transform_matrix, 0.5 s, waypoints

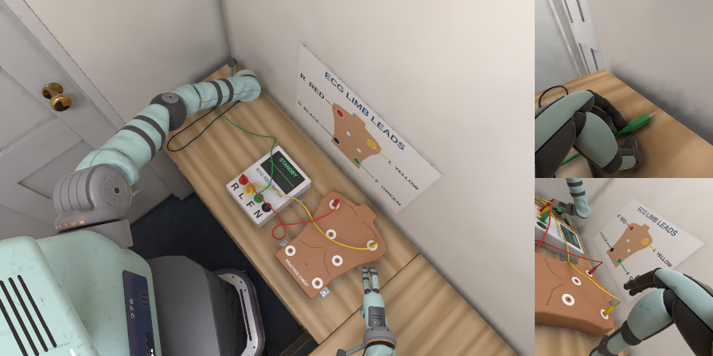R 519 -25 143, 14 40 -91, 29 86 42, 81, tips 13 -10 103, 18 89 104, 3 90 105. L 245 688 -2, -15 57 -81, 97 25 0, 9, tips 15 -24 90, 15 -55 91, 5 -37 62. Base. Camera 317 -25 1056, 5 34 -94, 97 -23 -3
right matrix: -0.946 0.294 0.136 0.519 0.324 0.857 0.401 -0.025 0.001 0.423 -0.906 0.143; gripper: 0.081; thumb: 0.013 -0.010 0.103; index: 0.018 0.089 0.104; middle: 0.003 0.090 0.105
left matrix: -0.207 0.967 -0.147 0.245 0.782 0.254 0.569 0.688 0.587 0.003 -0.809 -0.002; gripper: 0.009; thumb: 0.015 -0.024 0.090; index: 0.015 -0.055 0.091; middle: 0.005 -0.037 0.062
base: 0.000 0.000 0.000

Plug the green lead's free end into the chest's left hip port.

right matrix: -0.946 0.294 0.136 0.519 0.324 0.857 0.400 -0.024 0.001 0.423 -0.906 0.143
left matrix: -0.208 0.967 -0.148 0.243 0.783 0.255 0.568 0.688 0.586 0.003 -0.810 -0.002; gripper: 0.000; thumb: 0.015 -0.029 0.090; index: 0.016 -0.045 0.092; middle: 0.005 -0.036 0.062
